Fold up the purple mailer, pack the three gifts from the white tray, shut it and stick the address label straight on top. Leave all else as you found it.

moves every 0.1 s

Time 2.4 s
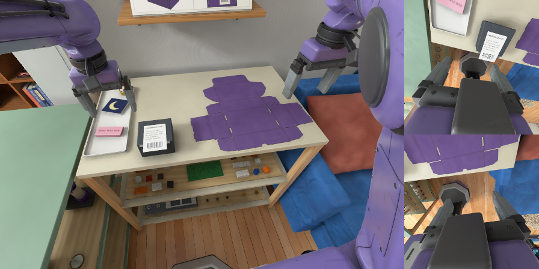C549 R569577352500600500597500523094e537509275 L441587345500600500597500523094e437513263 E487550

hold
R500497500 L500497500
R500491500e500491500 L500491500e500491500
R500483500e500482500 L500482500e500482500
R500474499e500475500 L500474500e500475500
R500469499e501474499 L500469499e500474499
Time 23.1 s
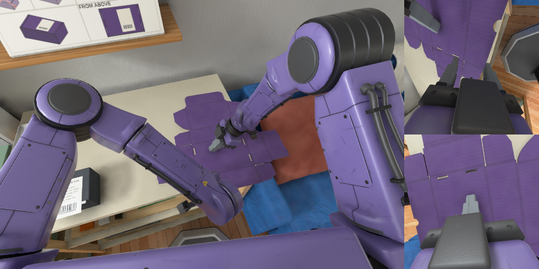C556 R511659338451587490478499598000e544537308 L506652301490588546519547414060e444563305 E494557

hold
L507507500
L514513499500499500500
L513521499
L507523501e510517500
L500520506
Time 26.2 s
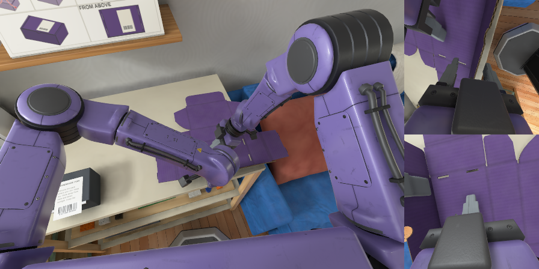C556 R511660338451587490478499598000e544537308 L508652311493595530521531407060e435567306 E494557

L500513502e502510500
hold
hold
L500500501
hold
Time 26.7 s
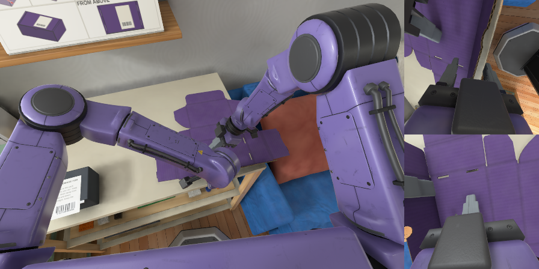C556 R511658338451587490479499598000e544535307 L508653311493595530522531407060e436567305 E494557

hold
hold
L500500501500500500460
L500500501500500500460
L500501501500500500460
hold
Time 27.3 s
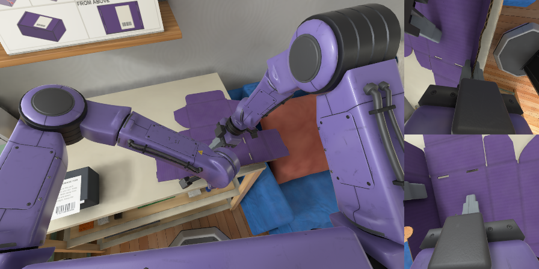C556 R511658338451587490479499598000e544535307 L508653311493595530522531407008e436567305 E494557

hold
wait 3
R501503499
R504497499
R506490500 L497499501499500499500
R506484504 L493496502498501499500
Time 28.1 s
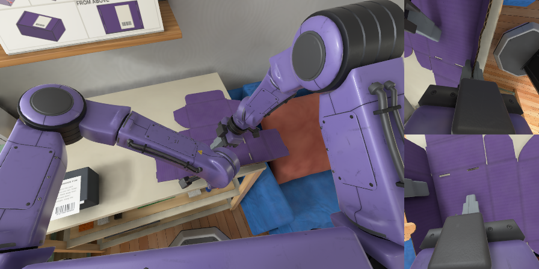C556 R512655337451587489478500598000e544534305 L507653311493595530521531407007e435567305 E494557

R500484510 L490496502
R490490519 L490501501500500500500
R480496528 L492505500502500500500
R472499537
R470499539e484523508
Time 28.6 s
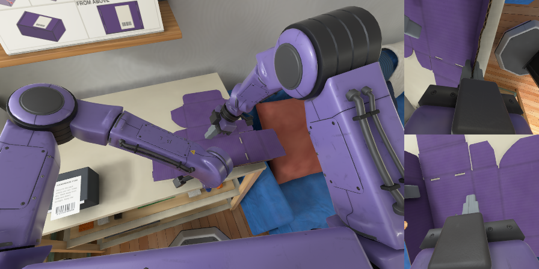C556 R507652347452587489478500598000e539536305 L504653311493595531520531407007e432566305 E494557

R472499535e494522510
R481504525e502518510
R491513513e504518510
R497519505 L500494501498500499500
R499520501 L500482503494500499500e490494498
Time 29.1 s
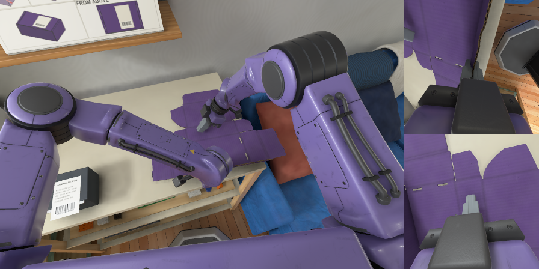C556 R498656357451587489478500598000e537545309 L504652311494595529520530407007e431565304 E494557

R500514500 L498466509490500498500e481489496
L496455516487499497500e476485494
L495450525486499496500e477484493
L494451533486499496500e482488494
L492456538486499496500e488493496
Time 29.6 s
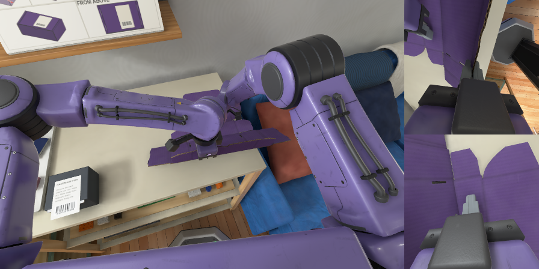C556 R499657358451587490478499598000e538547310 L502631321498600508521508403007e423560303 E494557

L492464540487499497500e494497498
L492474537490499497500
L494483530493499498500
hold
L499499504501499499500
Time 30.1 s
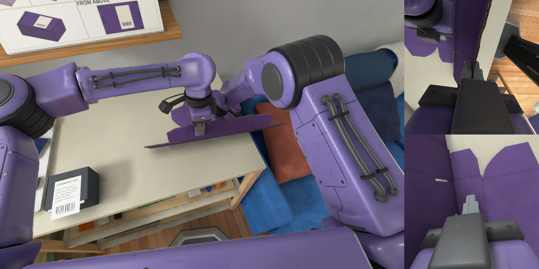C556 R498657358451586490478499598000e538547310 L499622333501600493521493402007e423559302 E494557

L503508489505499500500
L505516476508499501500e495501499
L507527467511499502500e498503500
L508536463514500503500e504505502
L507540466511500502500
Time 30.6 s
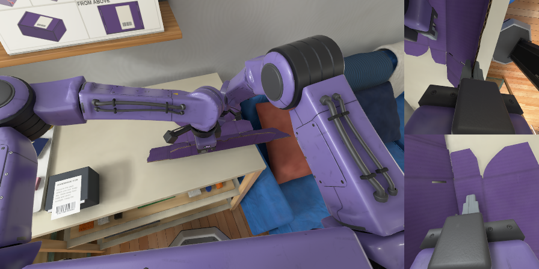C556 R499658358451587490478499598000e538547310 L502632321498599510521510403007e422560302 E494557

L505540474504500501500
L503530485
L502517493
L501506498
L500502500499499500500
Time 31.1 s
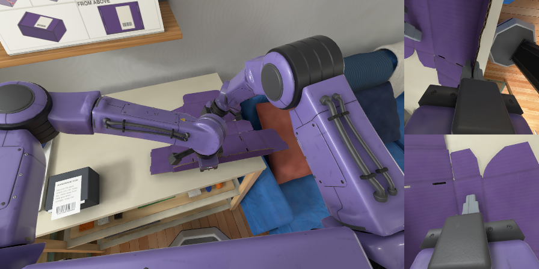C556 R499658358451587490479499598000e538547310 L503642315498599511521511403007e424563303 E494557

hold
hold
L500500501499499500500
L500500501499500500540
L500500501499500500540
L500501501500500500536
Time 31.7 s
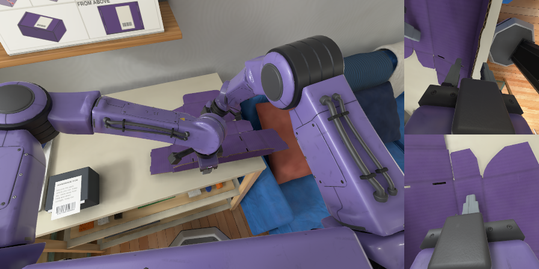C556 R499658358451587490478499598000e538547310 L503642315498599510521510403047e424564303 E494557

hold
L500499501
L500488500e500496499
L501475499499500500500e496487497
R502500499 L500467499e495482496
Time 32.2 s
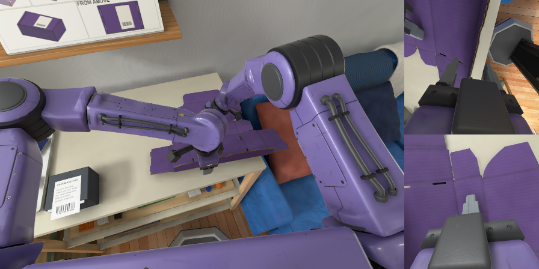C556 R499657358451587490478499598000e538546310 L503636314498599510521510403060e423561303 E494557

R504492499 L498466499499500498500e491481494
R507481499 L489474500500500494500e475491491
R509471500 L480483500502499490500e456502486
R509467500 L470491501503499485500e442515479
R509469501501501500500 L463496502504500482500e431523468
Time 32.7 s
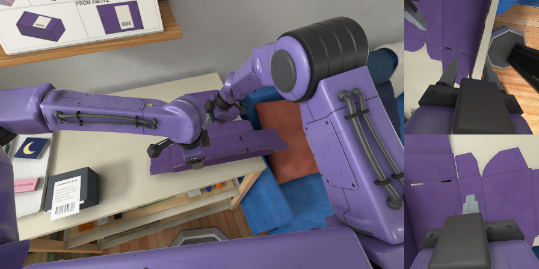C556 R501649357451587490479499598000e539539307 L497626314510599512523509403060e409559297 E494557

R511472503503502499500 L460498504505500480500e429526457
R513474505505502499500 L461501504505500480500e434528449
R514476506508503498500 L467510506503501480500e445533449
R515479507509504498500 L474523509501502481500e459534453
R516482509511504497500 L482539512499502483500e475535465
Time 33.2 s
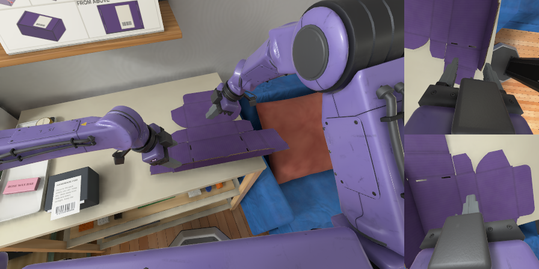C556 R508636360453588502483489598000e541529301 L480631317543589517524507403060e382573276 E494557

R516484510511504497500 L490548514497503485500e487532478
R516486511512505497500 L495550511497503488500
R516487511512505498500 L498546506498502492500
R516487510512505497500 L500540500
R516486510512505497500 L501534497
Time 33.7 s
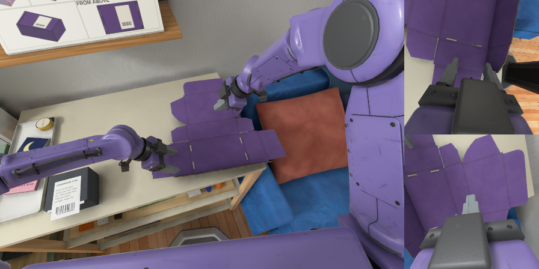C556 R515630364457588520489473596000e544521295 L478650320556582512521500402060e379585270 E494557

R516486510512505497500 L501527497
R516487510512505498500 L500521498500500500500
R514489509510504498500 L501512499
R511492507508504498500
R506495506
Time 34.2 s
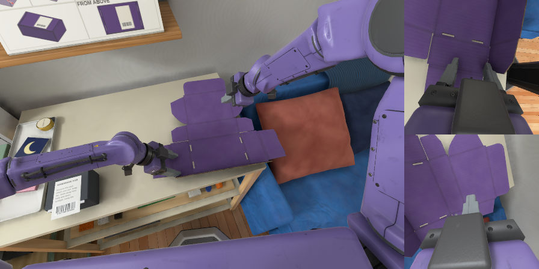C556 R522624369463584539495456590000e550516292 L478657320556582513521500402060e379587271 E494557

R502499503502501499500
hold
hold
R500500501
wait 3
R500501502
hold
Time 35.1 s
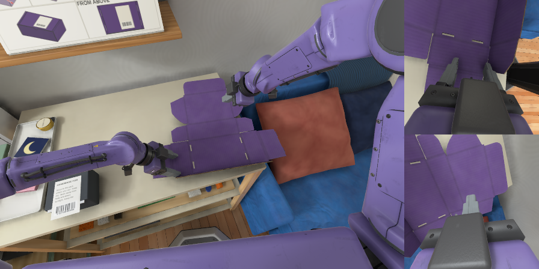C556 R522624370463584540495455589000e551516291 L478657320557581513521500402060e380587271 E494557

hold
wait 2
R498500503500500501500
R492500507501502503500
R485499514503503506500
R478499521504506508500
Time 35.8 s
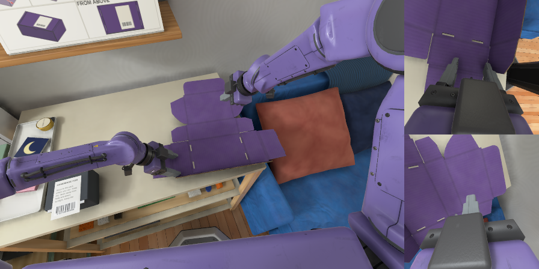C556 R520624371462583541497454589000e552517293 L478657320557581513521500402060e380587271 E494557

R473497528504508511500
R471496533504512513500
R473495537503516515500e525522523
R479495540500520516500e527527524
R487496541496523517500e529531524
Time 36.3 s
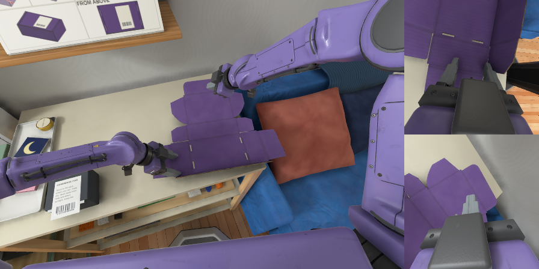C556 R507622386456571554526452584000e561525302 L478657320557581513521500402060e380587270 E494557

R497498541492526518500e533535524 Le501506499
R507502538487527518500e535538521
R517507533482527519500e534541518
R523511527478525520500e532540513
R528512521476522521500e531540510
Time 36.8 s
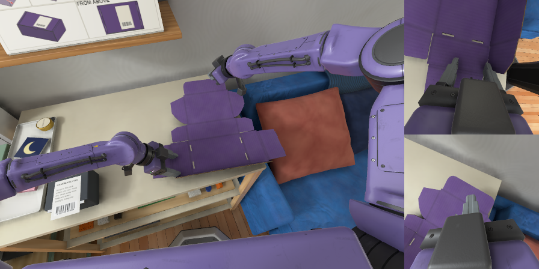C556 R510623402459572556569483571000e576543312 L478657320557581513521500402060e379588270 E494557

R530511515476519522500e531538506
R531508511477515524500e531537502
R531504509480512524500e528534500
R531501508483510523500e525530497
R529498508487508521500e521526496
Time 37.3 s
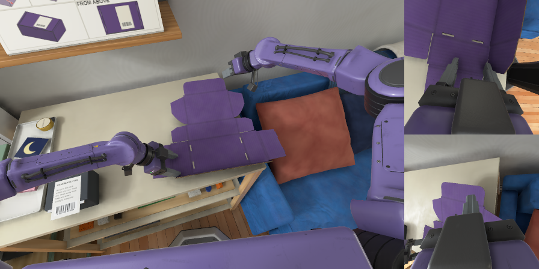C556 R525626407445572542580533550000e589559313 L478657320557582513521500402060e379588270 E494557

R526496507491506518500e518520494
R522496506494504514500e514517495
R515497504497503510500e509509497
R508499502e505505499
hold
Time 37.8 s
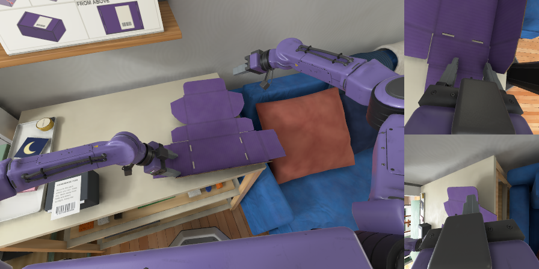C556 R534625409433563540574553540000e595566311 L478657320556582513521500402060e379588270 E494557

hold
R499501501499500500500
hold
R500501501
R499506502
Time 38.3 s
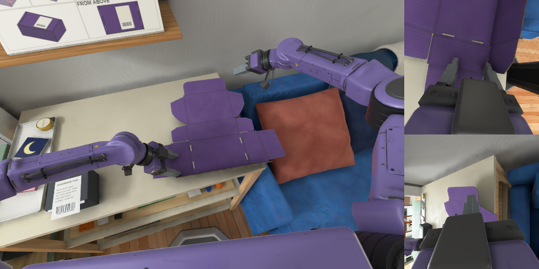C556 R534625409433563539574554540000e595566311 L478657320557581513521500402060e380588270 E494557

R497513503
R494523505
R492531507
R491536509
R490538509
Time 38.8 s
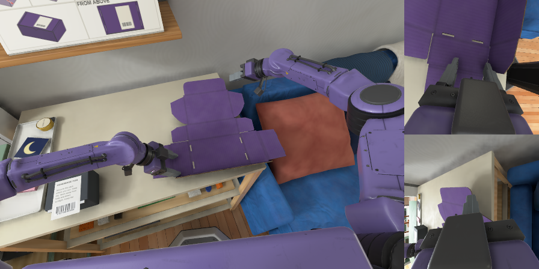C556 R531637412433563539574554540000e590573314 L478657320557582513521500402060e379588270 E494557

R489536508
R488533507500500501500
R486527505
R485520503500500500500
R487508501
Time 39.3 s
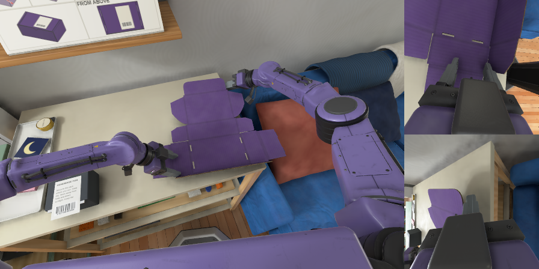C556 R525649414432563539574555540000e579584316 L478657320557581513521500402060e380588270 E494557

R492496499
R498480495502499500500
R500466489507496501500
R500456483512493501500
R500453478515491501500
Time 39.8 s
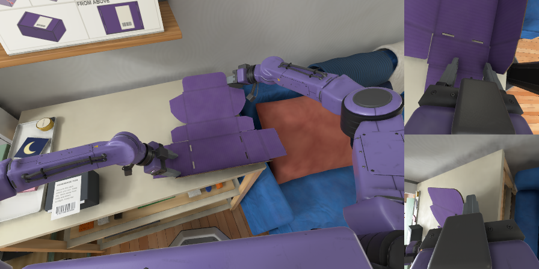C556 R524636409430558541571550549000e588576314 L478657320557581513521500402060e380588270 E494557

R500455475517489500500
R500460474516487498500
R500465474515484495500
R500469474513483493500
R502471471511482493500e521488483
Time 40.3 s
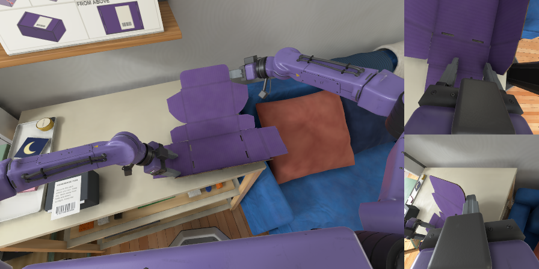C556 R524620398425553539561533572000e604566306 L478657320556582513522500402060e379588270 E494557

R504471465509481494500e521490483
R507472459507480494500e523490479
R508473455507480495500e523492478
R509476451506479495500e523494476
R509479448506479496500
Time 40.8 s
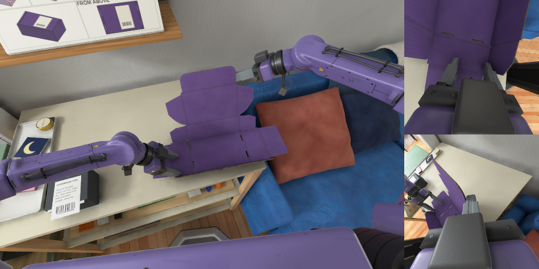C556 R528606377420556520535516592000e615562296 L478657320557581513521500402060e379588270 E494557

R510484446506479497500
R510488445506479498500
R510493445506478499500
R510498446506478500500
R510504446506478500500
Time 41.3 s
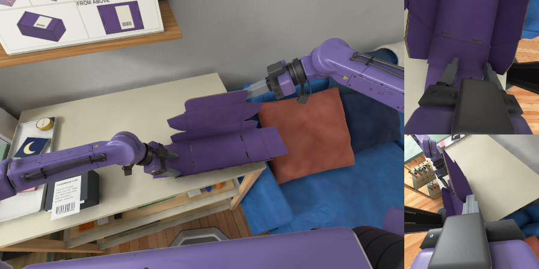C556 R533602351418557500503505600000e624563283 L478657320557581512521500402060e380588270 E494557

R511510445505478501500
R511516444503479500500
R510522444501482500500 L500508499
R510528446500485500500
R509534447499486500500
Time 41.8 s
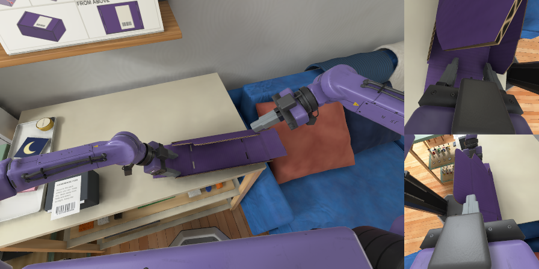C556 R538611325421557479475500597000e631569271 L478657320557581513521500402060e379588270 E494557

R509537453499487500500
R507537460499489500500
R505530472499492500500
R502517486
R501506496500498500500
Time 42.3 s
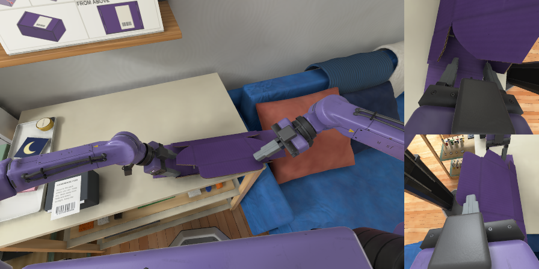C556 R540623311424557469462500593000e633573264 L478657320557581513521500402060e379588270 E494557

hold
hold
hold
R500506497499499500500
R501509495500498500500
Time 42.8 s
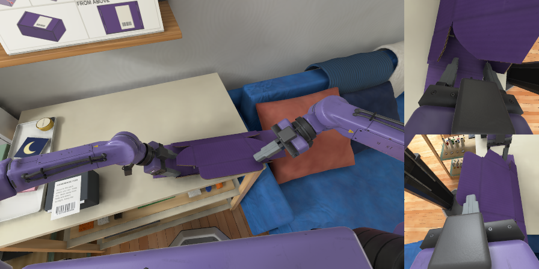C556 R541624310424557468461500592000e633573264 L478657320557581513521500402060e379588270 E494557

R500505498500499500500
R499494507500501499500
R497480520499505499500
R494470531500508500500
R492465541500511500500
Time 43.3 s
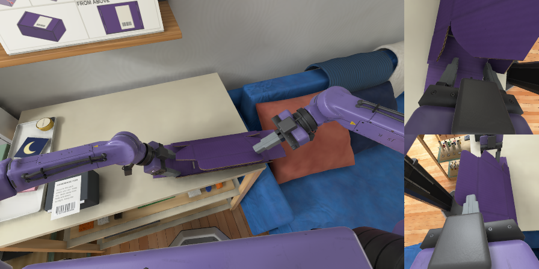C556 R539618317423557472466500594000e632572266 L478657320557581513521500402060e379588270 E494557

R491464548500512500500
R490466553500513500500
R490470555499514500500e489489527
R489477556498517500500
R490485556495520500500
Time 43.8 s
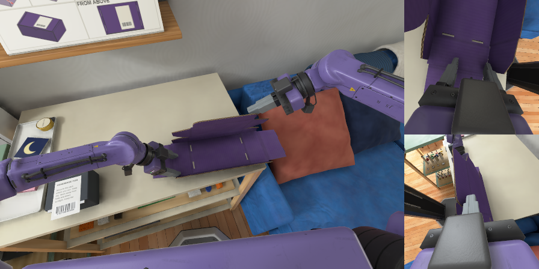C556 R535604341419557489489502599000e628566277 L478657320557581513521500402060e380588270 E494557

R490491556494521500500
R490496557494522500500
R489500557494522500500
R493503556494521500500
R511503546495516500500
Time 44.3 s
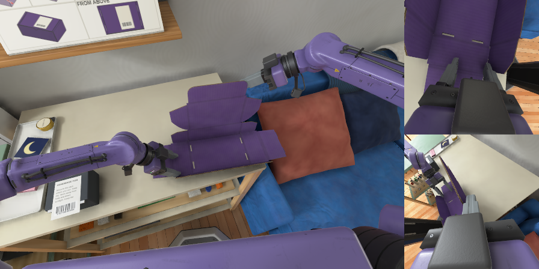C556 R531602366419557510521512597000e620562289 L478657320557581513521500402060e380588270 E494557

R530502532 L500507499
R534505507501498498500 L496499500500499505500
R526510485503489495500 L493489500501499509500
R514515469505483493500 L489478501502499513500
R508516462506480492500 L487470499502499515500
